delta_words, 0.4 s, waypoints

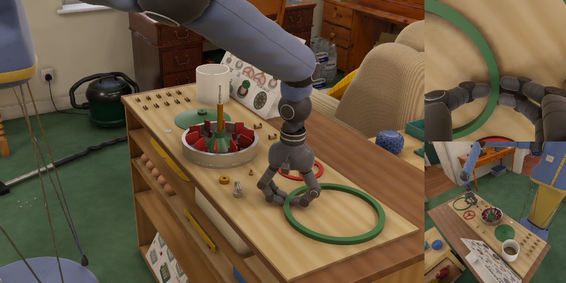R 187 696 1018, 0 100 1, -92 0 38, 13, tips 0 -19 159, 15 17 160, -15 16 160. Base. Camera 706, 0 46 89, 100 1 0

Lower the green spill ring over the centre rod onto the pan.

R down 3 tipaway 0 close 13t500505498i500494498m500494498 B500500500
